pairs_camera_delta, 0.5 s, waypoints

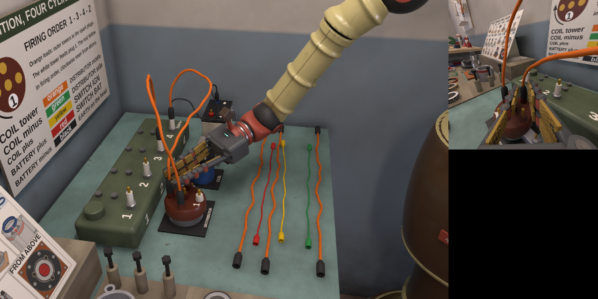R -108 62 930, -78 51 -36, -60 -46 65, 22. Base. Camera 1471, 0 -83 -55

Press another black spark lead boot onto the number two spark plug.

position x=+72 y=-6 z=-30 rotation rx=+12.1 ry=-13.5 rz=-21.7 grip=+4 | base forward=+0 left=+0 turn_left=+0.0
